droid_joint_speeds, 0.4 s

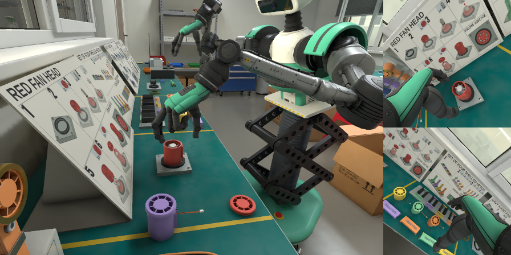R joints 101 56 -53 127 -108 103 -119, 481 -169 256, 0 0 -100, 100 0 0, 96, tips 15 -12 123, 21 106 124, 4 106 125, -13 107 122, -28 104 102. L joints 74 56 -47 95 57 -73 28, 645 298 104, 0 -1 -100, -100 4 -1, 72, tips 15 -3 124, 24 -90 125, 6 -90 125, -10 -40 66, -21 -39 59. Torso joints 134. Camera 772 768 340, -29 -87 -40, -95 31 3

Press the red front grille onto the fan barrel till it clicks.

[0.00, 0.01, 0.00, 0.00, 0.00, -0.01, 0.00, 0.00, 0.000, 0.000, 0.000, 0.000, 0.000, 0.000, 0.000, 0.000, 0.000, 0.000, 0.000, 0.000, 0.000, 0.000, 0.000, -0.30, 0.64, 0.22, 0.28, 0.21, 0.10, 0.16, 0.25, 0.000, 0.000, 0.000, 0.000, 0.000, 0.000, 0.000, 0.000, 0.000, 0.000, 0.000, 0.000, 0.000, 0.000, 0.000, 0.000]
